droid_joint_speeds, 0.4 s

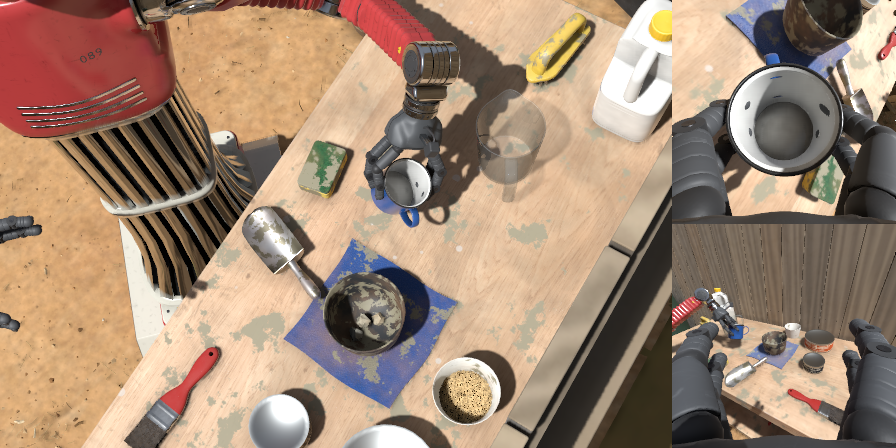R joints 24 35 -4 131 94 -60 67, 430 -93 380, 32 94 -7, 95 -32 1, 126, tips 18 -74 147, 18 74 147, -18 74 147, -18 -74 147. L joints -22 37 49 118 -101 92 -98, 336 493 115, 51 -37 -77, -9 -92 38, 69, tips 18 43 146, 18 -42 147, -18 -43 147, -18 44 146. Torso joints 528. Camera 952 408 1645, -35 -2 -94, 21 97 -11

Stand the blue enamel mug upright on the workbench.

[0.00, 0.00, 0.00, 0.00, 0.00, 0.00, 0.00, 0.00, 0.000, 0.000, 0.000, 0.000, 0.000, 0.000, 0.000, 0.000, 0.000, 0.000, 0.000, 0.000, -0.26, -0.34, 0.14, 0.19, -0.26, -0.35, -0.79, 0.57, 0.000, 0.000, 0.000, 0.000, 0.000, 0.000, 0.000, 0.000, 0.000, 0.000, 0.000, 0.000, 0.000]
